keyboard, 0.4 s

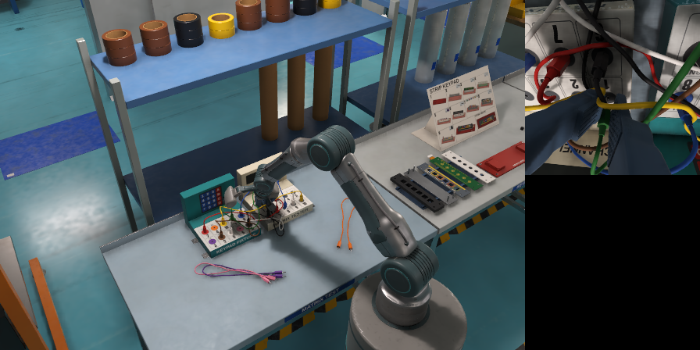R -52 1278 1403, -12 90 42, -98 -2 -22, 10. Base. Camera 1347, -2 63 78, 100 3 0

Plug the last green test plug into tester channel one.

> a1 f2 w2 x10
